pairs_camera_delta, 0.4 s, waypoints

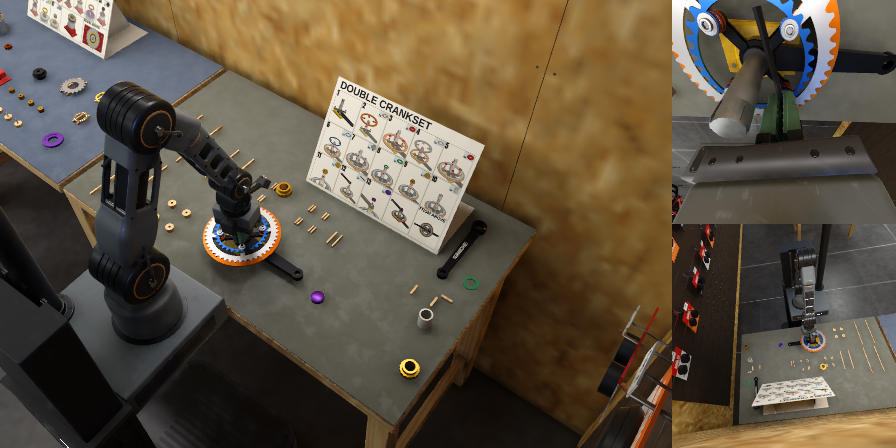R -225 25 1491, 1 63 78, 92 31 -26, 4. Base. Camera 1273, 0 -63 -78

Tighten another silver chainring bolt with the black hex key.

position x=+1 y=+1 z=+1 rotation rx=+0.0 ry=+4.3 rz=+5.3 grip=-4 | base forward=+0 left=+0 turn_left=+0.0
